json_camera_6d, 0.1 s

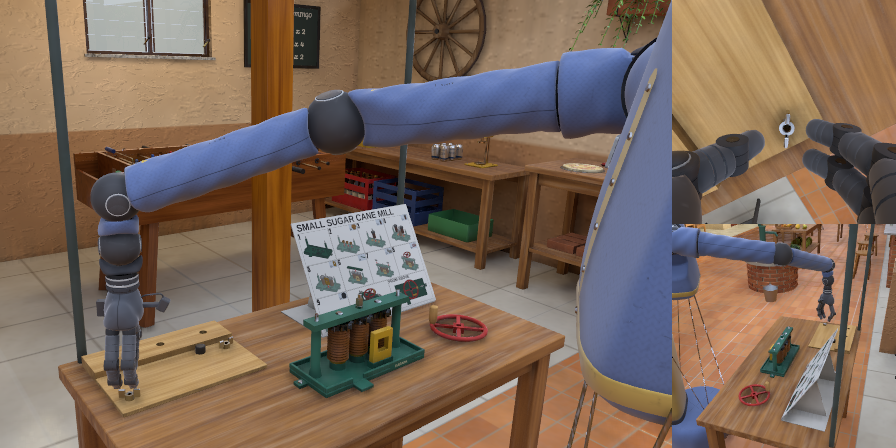R -413 292 1190, -4 96 28, 12 28 -95, 36, tips 0 -30 176, 15 29 178, -15 29 178. Base. Camera 685, 3 -96 -27
{"arm": {"position": [-0.413, 0.292, 1.190], "rotation": [0.992, 0.004, 0.123, 0.117, 0.279, -0.953], "gripper": 0.036, "thumb": [0.000, -0.030, 0.176], "index": [0.015, 0.029, 0.178], "middle": [-0.015, 0.029, 0.178]}, "base": [0.000, 0.000, 0.000]}

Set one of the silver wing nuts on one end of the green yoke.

{"arm": {"position": [-0.414, 0.321, 1.198], "rotation": [0.991, 0.000, 0.131, 0.126, 0.281, -0.951], "gripper": 0.027, "thumb": [0.000, -0.023, 0.176], "index": [0.015, 0.025, 0.178], "middle": [-0.015, 0.024, 0.178]}, "base": [0.000, 0.000, 0.000]}
